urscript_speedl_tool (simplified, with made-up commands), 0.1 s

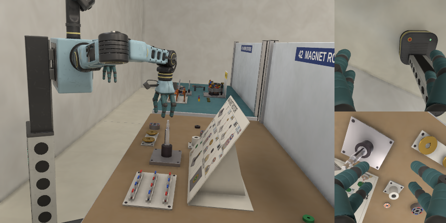R -1 284 1183, 0 100 2, -41 -2 91, 59, tips 18 -38 131, 19 38 131, -19 38 131, -19 -38 131. L -343 239 1787, 0 100 0, 43 0 -90, 112, tips 19 66 131, 19 -66 131, -19 -66 131, -19 66 131. Base. Camera 1314, 1 23 97, 100 -5 0

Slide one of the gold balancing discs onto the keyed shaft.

right: speedl(in_tool([0.020, 0.155, 0.135, 0.03, 0.01, -0.07]), a=5)
right: rq_move(118)
right: set_thumb([0.000, 0.000, 0.000])
right: set_index([0.000, 0.000, 0.000])
right: set_middle([0.000, 0.000, 0.000])
right: set_ring([0.000, 0.000, 0.000])
left: speedl(in_tool([-0.003, 0.003, -0.002, 0.00, 0.00, 0.00]), a=5)
left: rq_move(0)
left: set_thumb([0.000, 0.000, 0.000])
left: set_index([0.000, 0.000, 0.000])
left: set_middle([0.000, 0.000, 0.000])
left: set_ring([0.000, 0.000, 0.000])
set_base([0.000, 0.000, 0.00])
